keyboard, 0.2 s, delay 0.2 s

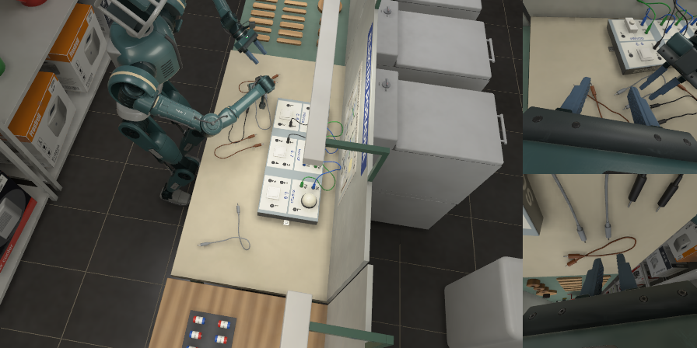R 26 1478 1232, -16 81 56, -96 0 -28, 23. L 36 1397 1354, 67 61 -42, -53 0 -85, 60. Base. Camera 1572, 3 88 47, 100 -3 0

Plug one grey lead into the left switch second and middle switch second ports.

R> a1 f19 w4 i2 e1 L> a1 w2
